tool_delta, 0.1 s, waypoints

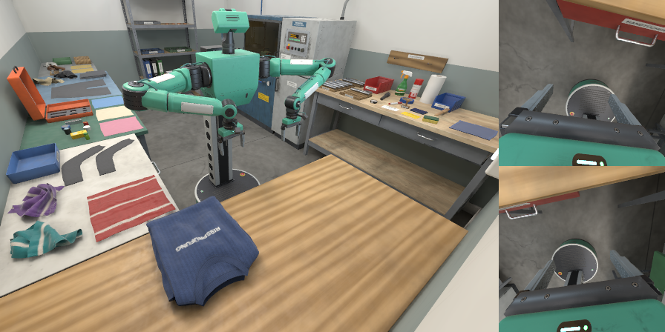R -68 576 964, 7 100 5, -81 8 -58, 108. L 271 647 1245, 5 100 -8, -82 0 -58, 110. Base. Camera 1555, 2 58 82, 100 -3 0

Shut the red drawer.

R500500500501500499500 L499498499500500500500 B500500500
